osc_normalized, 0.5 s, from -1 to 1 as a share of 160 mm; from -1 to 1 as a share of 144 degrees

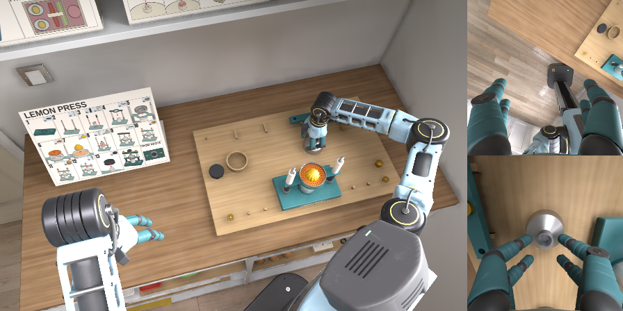R 441 -442 923, 0 0 -100, -87 49 0, 37, tips 18 -27 131, 19 27 131, -19 27 131, -19 -27 131. L 412 260 1386, 0 0 -100, 0 -100 0, 112, tips 19 66 131, 19 -66 131, -19 -66 131, -19 66 131. Base. Camera 173 210 2047, 33 -32 -89, -69 -72 0

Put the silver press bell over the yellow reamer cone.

[0.000, 0.000, 0.000, 0.000, 0.000, 0.000, 0.60, 0.000, 0.027, 0.000, 0.000, -0.028, -0.002, 0.000, -0.031, 0.000, 0.000, 0.031, 0.000, 0.000, 0.000, 0.000, 0.000, 0.000, 0.000, -1.00, 0.000, 0.000, 0.000, 0.000, 0.000, 0.000, 0.000, 0.000, 0.000, 0.000, 0.000, 0.000, 0.000, 0.000, 0.000]
